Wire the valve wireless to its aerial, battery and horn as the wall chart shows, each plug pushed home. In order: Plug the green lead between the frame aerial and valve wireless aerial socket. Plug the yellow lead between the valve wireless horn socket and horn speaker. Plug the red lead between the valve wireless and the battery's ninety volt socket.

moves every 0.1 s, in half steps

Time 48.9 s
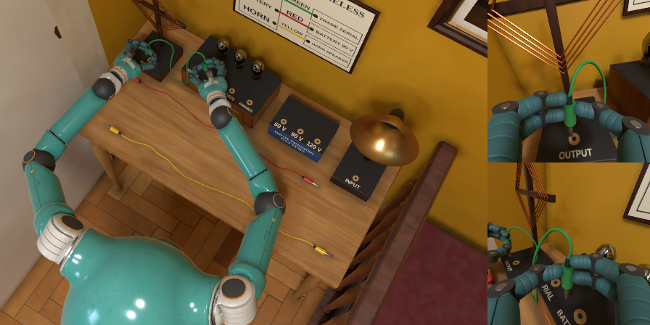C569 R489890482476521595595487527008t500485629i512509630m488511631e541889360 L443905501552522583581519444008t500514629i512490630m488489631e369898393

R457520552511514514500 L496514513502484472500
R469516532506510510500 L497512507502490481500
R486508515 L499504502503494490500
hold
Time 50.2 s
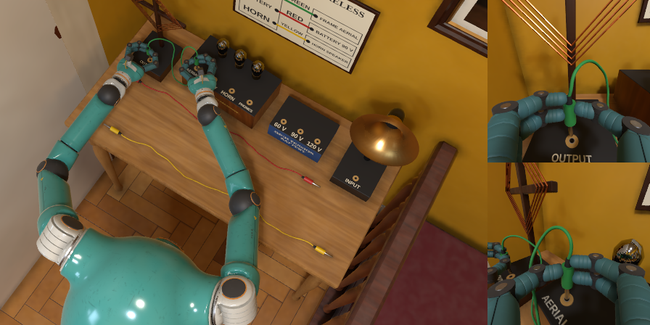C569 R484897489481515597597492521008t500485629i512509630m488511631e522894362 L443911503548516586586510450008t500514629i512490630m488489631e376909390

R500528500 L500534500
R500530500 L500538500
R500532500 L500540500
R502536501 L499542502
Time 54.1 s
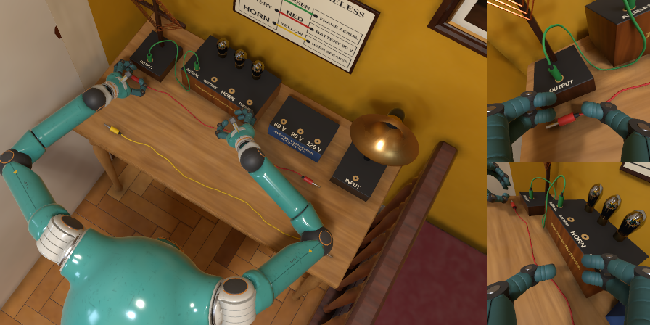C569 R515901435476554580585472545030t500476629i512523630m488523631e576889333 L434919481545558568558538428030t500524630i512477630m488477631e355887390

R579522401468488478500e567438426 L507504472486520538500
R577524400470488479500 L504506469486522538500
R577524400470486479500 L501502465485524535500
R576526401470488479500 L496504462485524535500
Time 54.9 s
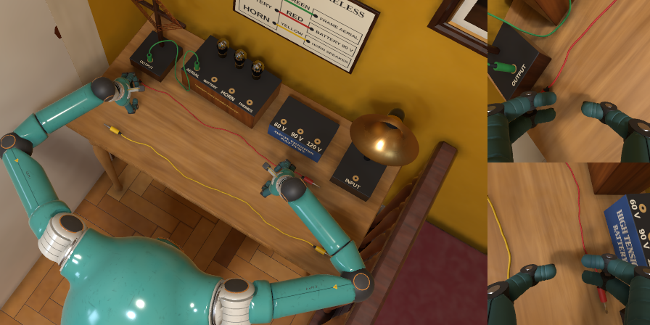C569 R549913389488589545565473571030t500476629i512523630m488523631e595864299 L432921464525589538504538408030t500524630i512477630m488477631e358874396

R574522398469488481500 L477504451484528532500
R574522398468488483500 L476504448483528532500e504476506
R572520397467488482500 L474506448483528532500
R570518396467488482500 L471504446483528530500
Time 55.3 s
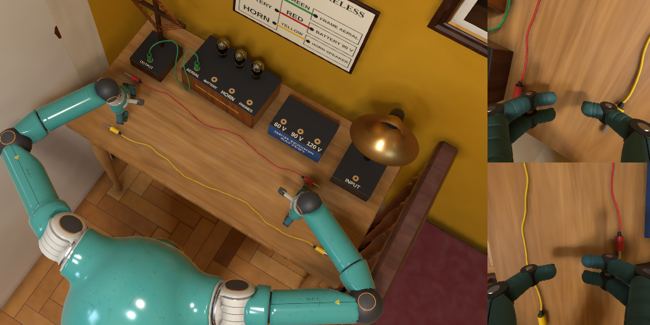C569 R563918369497597525555481581030t500476629i512523630m488523631e595851285 L427922454511596524479526406030t500524630i512477630m488477631e359869398

R569518398468490484500 L469504445482528529500
R563516406469490485500 L471502450482526527500
R554514420473490487500 L473502456485524522500
R540510440479494492500 L477502465490518515500
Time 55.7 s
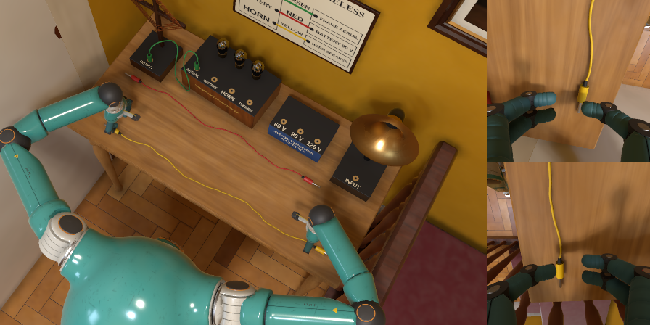C569 R578922347509600503546494588030t500476629i512523630m488523631e592840276 L420923442494599511456508410030t500524630i512477630m488477631e359867397

R528506460487496494500 L482500473492512512500
R514504480493498497500 L491500487495506506500
hold
R500500500
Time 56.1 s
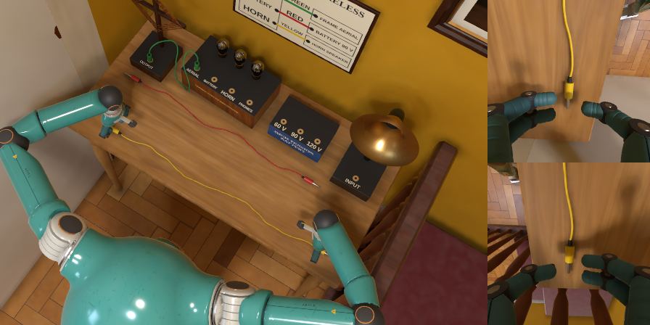C569 R584923339512599494544500590030t500476629i512523630m488523631e591838274 L417923437488599507449500414030t500524630i512477630m488477631e358866397

hold
R500502500 L500502500
R497512501500504500500 L501514498
R496524503500510500500 L501528498500502500500
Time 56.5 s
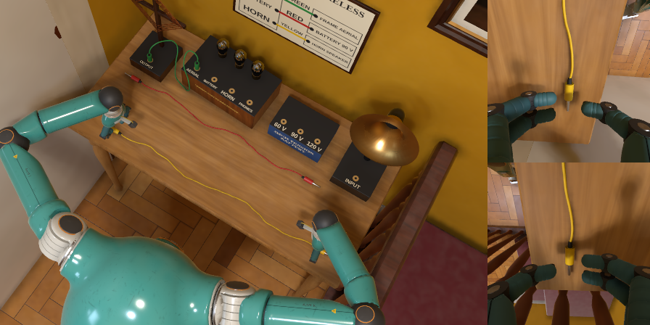C569 R583924339512599494545500589030t500476629i512523630m488523631e591838275 L417924437488599507449500414030t500524630i512477630m488477631e358867397

R496534503500512500500 L501540498
R498542504500510500500 L501548498
R499538502 L500544500
R500530500 L500534500
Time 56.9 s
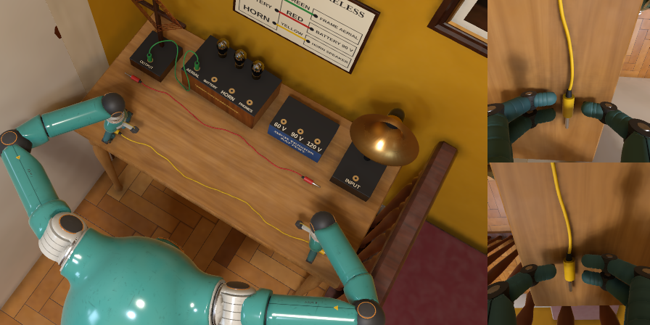C569 R583932340511599493551500586030t500476629i512523630m488523631e593845277 L417934436488599507448500414030t500524630i512477630m488477631e358871397

R501522498 L500522500
R500514500 L500516500
R500506500 L500508500
hold
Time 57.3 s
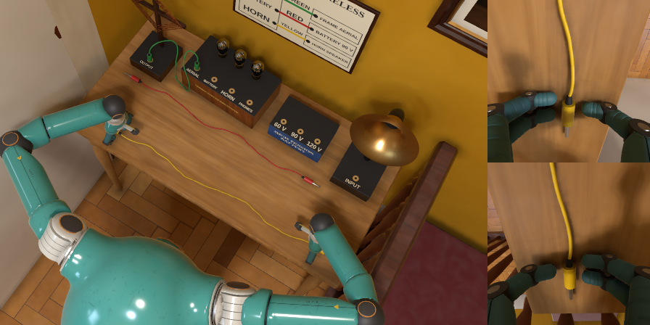C569 R583935340512599493551500586030t500476629i512523630m488523631e593847278 L417937436488599507448500414030t500524630i512478630m488477631e359873397

hold
Rt500504500i500496500m500495499 Lt500496500i500504501m500504500
Lt500495500m500505500
Rt500504500i500495500m500495499 Li500505500m500505500
Rt500503500i500495500m500495500 Lt500497500i500505500m500505500
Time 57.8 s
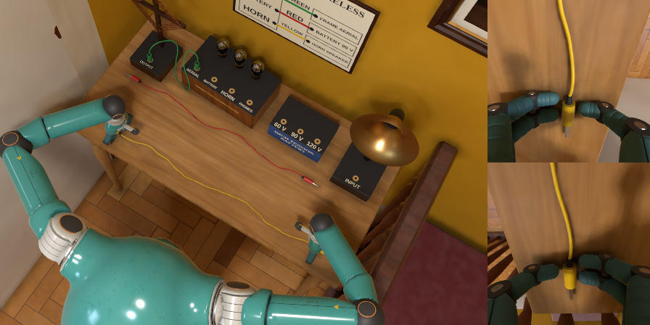C569 R583935340512599493551500586022t500480629i512520630m488519630e593847278 L417937436489599507448500415022t500520630i512481631m488481631e359873397

Ri500495500m500495500 Lt500498500i500505500m500505500
Rt500502500i500496500 Lt500497500i500505500m500505500
Rt500503500i500495500m500495500 Lt500497500i500505500m500505500
Rt500504500i500495500m500495500 Lt500496500i500505500m500505500
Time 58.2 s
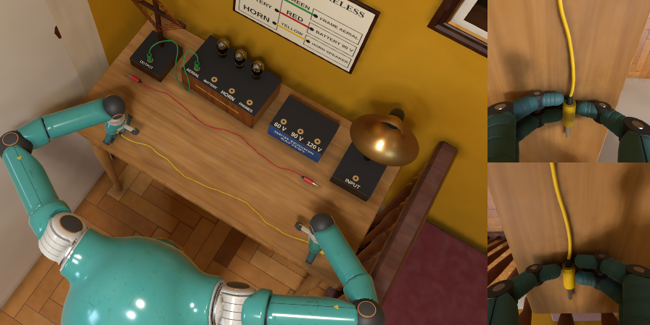C569 R583935340512599493551500586015t500482630i512515630m488514630e593847278 L417937436489599507448500415014t500517630i512487631m488486631e359873397

Rt500504500 Lt500496500i500505500m500505500
Rt500499500i500495500m500501500 Lt500501499i500505500m500500499
Ri500495501m500501500 Lt500499498i500501499m500502499
Ri500495500 Lt500494496i500503497m500505497
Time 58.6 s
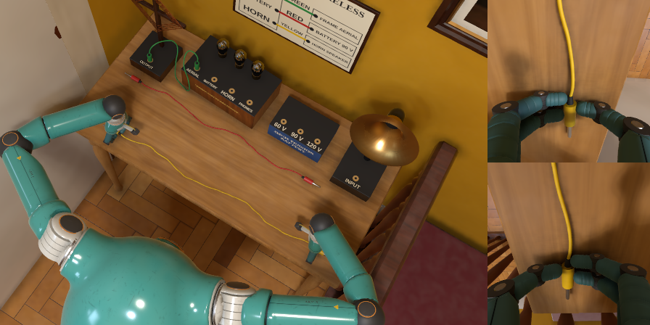C569 R583935340512599493551500586011t500483630i512510631m488513631e593847278 L417937436489599507448500415012t500517630i512490631m488487631e359873397

Rt500505498i500499499m500496499 Lt500490494i500505496m500508496
Rt500509495i500498497m500493497 Lt500492496i500504497m500506497
Rt500508497i500499498m500495498 Li500505497m500506497
Rt500508496i500496497m500494497 Lt500493497
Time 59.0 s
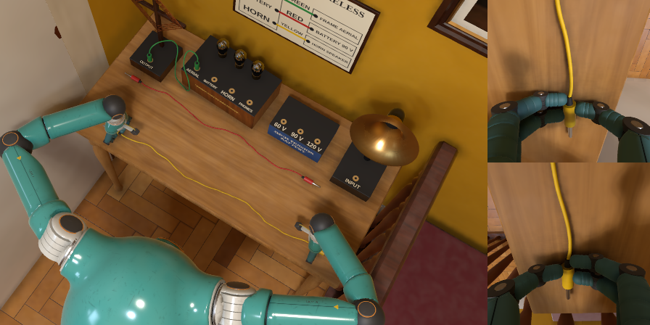C569 R583935340512599493551500586008t500485629i512509630m488512630e593847278 L417937436489599507448500415009t500515629i512490630m488488630e359873397

Ri500495497 Li500506498m500507497
Ri500494497m500493497 Lt500492496
Rt500508496
R499498502 L500498500t500491496i500507497m500508497
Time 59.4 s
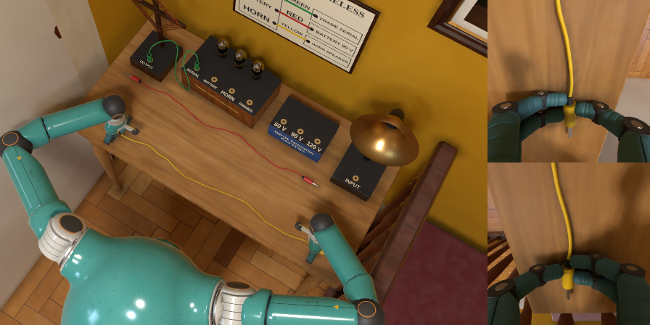C569 R583935340512599493551500586008t500486629i512509630m488512630e593847278 L417937436489599507448500415009t500515629i512491630m488488630e359873397

R500486500i500494497 L500490500t500491495m500508496
R499472502503500499500m500492497 L502480501
R500462518506500496500t500509495m500492496 L504470502500498500500t500490495m500509496
R500458538511500496500i500493496 L510462503501496498500i500508496
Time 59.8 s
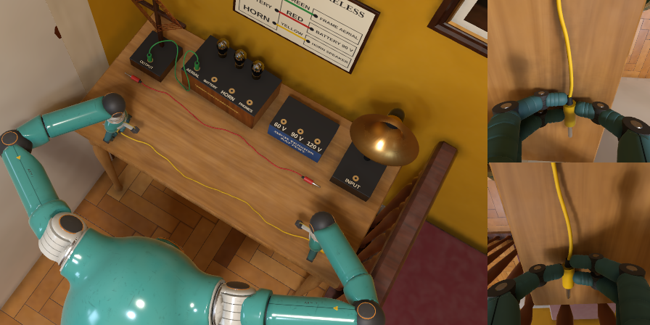C569 R583931340512599495551498586008t500486629i512509630m488512631e593844277 L418934437488599507448500414008t500515629i512491630m488489631e359871397

R500456564518500495500m500491496 L530460508501490489500
R500460587525500494500 L547460514502486481500t500490494m500509495e512490508
R501460607534500494500t500510495e509526531 L560460518504484473500t500489494m500510495e514492509
R501458618538500496500i500492496m500491495e508528539 L570460521506482470500
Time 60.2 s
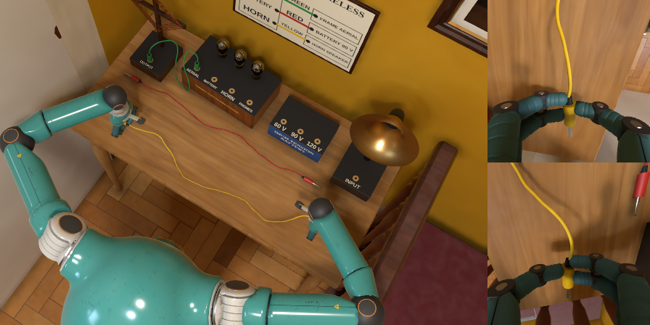C569 R583920360516598514551479584007t500486629i512509630m488512631e594848282 L427924440501600509458509410008t500515630i512491630m488489631e361869399

R499460622538500499500t500511494m500490495 L571464519505480467500
R499462622540502499500 L571464519506482465500
R501462623544504501500 L571464519506482465500
R503462623545504504500 L568466520506482465500
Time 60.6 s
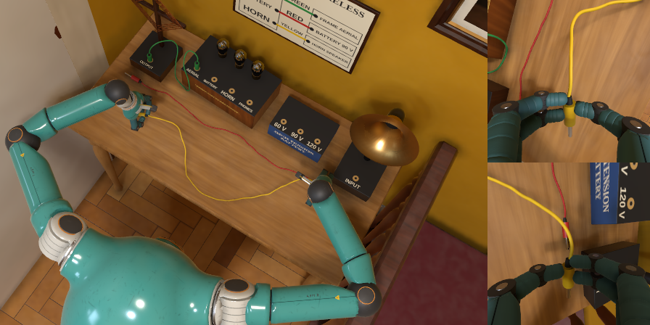C569 R582912384517591539552459575007t500486629i512509630m488512631e595857292 L442917443521597514473520406008t500514630i512491631m488489631e365871400

R504462624545506504500 L570466521506484465500
R504462624548510506500 L570466521504484464500
R505464622551514509500e491546551 L570466521504484464500
R507466619553518510500 L571466519504484464500
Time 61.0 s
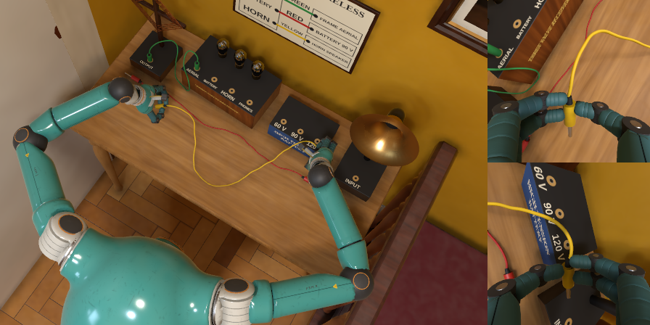C569 R583903412516573566558439554007t500486629i512509630m488512631e594867303 L458909449544587522492528404008t500514630i512491631m488489631e369875402

R508470604554520513500 L571466519502484463500
R509472582556522518500 L570466521502484463500e522520504
R518480555554524522500 L570468521502484463500e525522503
R525488527550524524500 L570468521500486462500
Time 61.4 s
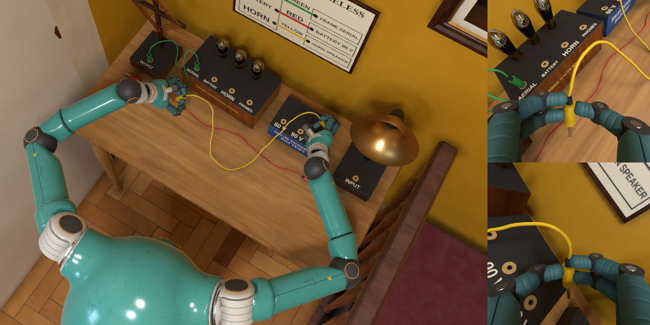C569 R585895435522541588574434513007t500486629i512509630m488512631e590881311 L476900454565570531514529405008t500514630i512491631m488489631e375880403

R533500496546526529500 L568472520500486462500
R541510466542528532500 L570476521502486463500
R547522434539530534500 L572478521500488462500
R552532410534532534500 L571484523500488462500
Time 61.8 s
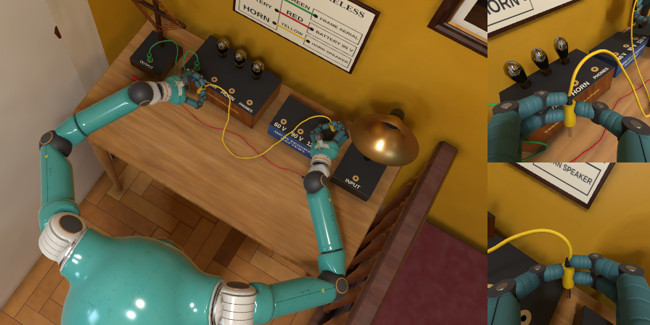C569 R594896429533519592587455478007t500486629i512509630m488512631e584901302 L492894459578549538531523408008t500514630i512491631m488489631e384888404

R559534395530534534500 L570494525500486462500
R565532394525534532500 L567500526500488462500
R565526403517532528500e463548433 L564506524501488465500
R559518420513528524500e475528450 L557508521501490471500
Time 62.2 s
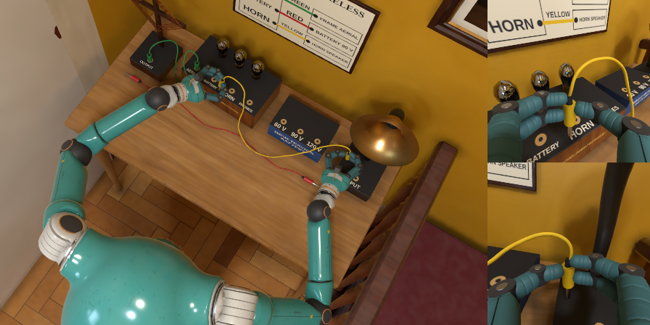C569 R608903407551514585586484451007t500486629i512509630m488512631e575916285 L508893465585527546544512411008t500514630i512491631m488489631e397898401

R548510441509520518500 L543510516502492479500
R534506461506514512500 L528508511502494486500
R519502480502508505500 L513506506502496492500
L504502502
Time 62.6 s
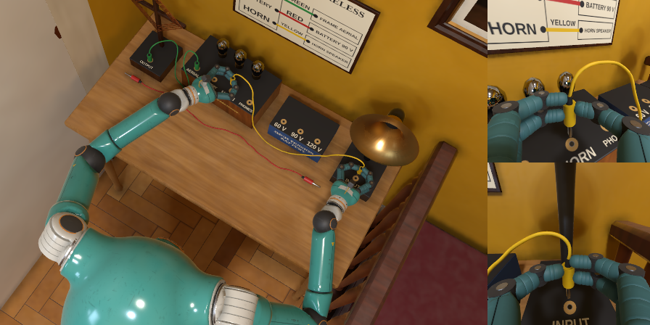C569 R617905397559515580581494441007t500486629i512509630m488512631e572919280 L515894467585516550549508413008t500514630i512491631m488489631e405903399

hold
hold
hold
R500504500501500503500 L499502497498500499500
R501510498500500504500 L500508496499500497500
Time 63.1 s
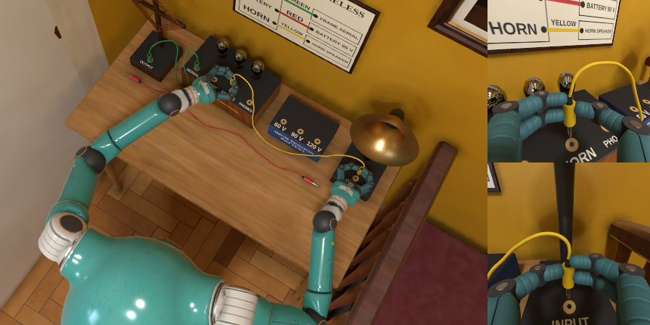C569 R617905397559515579581495441007t500486629i512509630m488512631e572919280 L515895467585516550549507413008t500514630i512491631m488489631e405904398

R500514496 L500514496
R502518496 L498518499
R501522498 L500524500
R499526502 L500530500
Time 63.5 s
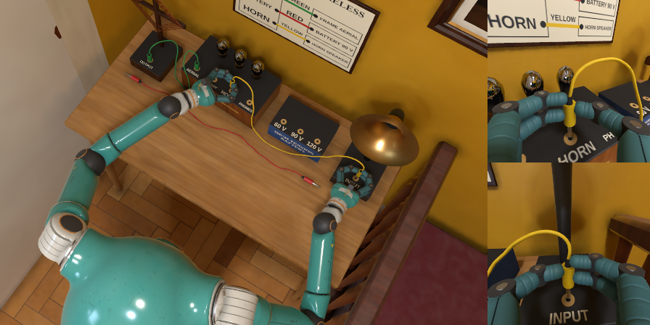C569 R617909396559516579581496441007t500486629i512509630m488512631e570921279 L515899467585515550549507413008t500514630i512491631m488489631e404906397

R499532502 L500532500
R500534500 L500532500
R500538500 L500538500
R500538500 L501542503497500501500
